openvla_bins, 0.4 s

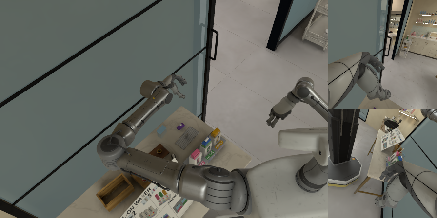R 592 64 1397, 11 55 83, -89 43 -17, 57, tips 13 14 134, 26 87 136, 7 87 135, -11 43 71. L 99 -99 1353, 70 39 59, -2 84 -54, 66, tips 12 -10 134, 26 -92 136, 7 -92 135, -11 -43 72. Base. Camera 1438, -8 -57 -82

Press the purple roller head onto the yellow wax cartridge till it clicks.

128 128 128 128 128 128 139 128 128 128 128 128 128 128 128 128 128 128 128 127 165 186 138 121 187 163 128 128 128 128 128 128 128 128 128 128 128 128 128 128 128
